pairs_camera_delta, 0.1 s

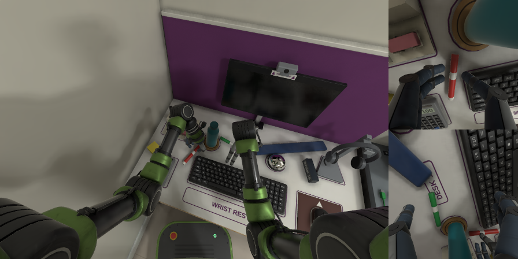R 204 94 852, -5 61 79, -56 64 -53, 126, tips 0 -83 141, 12 81 142, -12 81 142. L 4 89 899, 0 54 84, 78 53 -34, 31, tips 0 24 145, 12 -24 146, -12 -23 146. Base. Head 0 57. Camera 1599, 0 -54 -84

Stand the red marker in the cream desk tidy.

R: position x=+0 y=+0 z=+0 rotation rx=+0.1 ry=+0.0 rz=-0.1 index index_x=+0 index_y=+1 index_z=+0 middle middle_x=+0 middle_y=+1 middle_z=+0 | L: position x=+0 y=+5 z=+7 grip=+1 thumb thumb_x=+0 thumb_y=+0 thumb_z=+0 index index_x=+0 index_y=+0 index_z=+0 middle middle_x=+0 middle_y=+0 middle_z=+0 | base forward=+0 left=+0 turn_left=+0.0 | head pan=+0.1 tilt=+0.0
